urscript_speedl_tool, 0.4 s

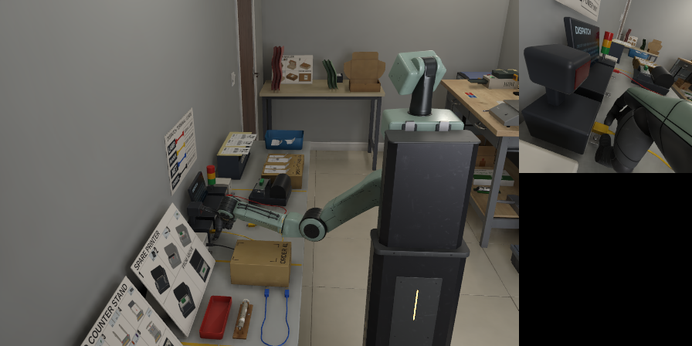R -211 1028 1702, -32 94 11, 21 -4 98, 9, tips 20 36 128, 24 73 131, 8 54 76, -14 51 67. Base. Camera 1059, -1 40 92, 100 3 0

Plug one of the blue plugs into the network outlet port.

speedl(in_tool([0.001, 0.002, -0.092, 0.00, 0.00, 0.00]), a=5)
rq_move(219)
set_thumb([0.004, -0.010, 0.003])
set_index([-0.003, 0.018, -0.002])
set_middle([0.000, -0.004, 0.023])
set_ring([0.000, -0.007, 0.022])
set_base([0.000, 0.000, 0.000])
